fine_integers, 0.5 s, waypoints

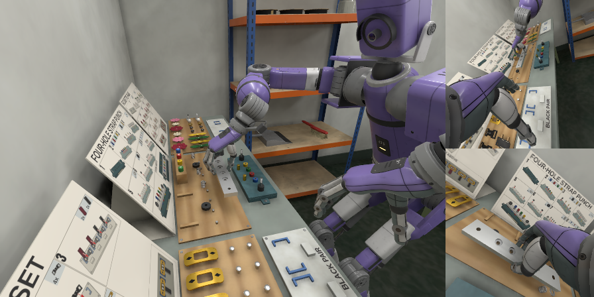R 576 -69 85, 3 0 -100, 100 1 3, 34, tips 15 23 124, 23 72 125, 6 72 125, -10 42 57. L 411 315 186, 0 -1 -100, -59 81 -1, 96, tips 15 12 123, 21 -106 124, 4 -106 125, -13 -107 122. Base. Camera 696 554 478, -18 -88 -45, -98 21 -3
57591,-6905,8451,21890,22207,298,3390,1485,2282,12410,2322,7171,12511,563,7172,12480,-989,4171,5667,41150,31484,18552,-9738,29863,-133,9600,1501,1201,12308,2111,-10568,12423,400,-10623,12529,-1255,-10690,12154,0,0,0

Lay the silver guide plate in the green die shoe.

47360,-11823,8430,21984,22298,124,1929,1797,5577,11214,2161,5455,12070,529,5513,11895,-990,4290,5553,41129,31479,18565,-9737,29856,-111,9600,1500,1200,12308,2112,-10567,12423,400,-10621,12530,-1256,-10690,12154,1,4,-1
